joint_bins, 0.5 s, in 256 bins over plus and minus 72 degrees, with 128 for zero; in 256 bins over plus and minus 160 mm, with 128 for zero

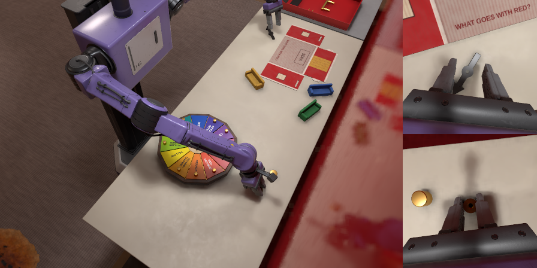R joints 94 9 42 45 105 43 15, 740 -164 19, 44 4 -89, 10 -99 0, 25. L joints 150 97 21 55 91 82 -93, 404 725 66, 39 -18 -90, -42 -91 0, 48. Torso joints 714. Base. Camera 755 -627 1029, -28 47 -84, 85 52 0

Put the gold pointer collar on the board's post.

159 138 116 172 125 122 149 40 127 128 130 128 127 129 128 131 128 128 128 128
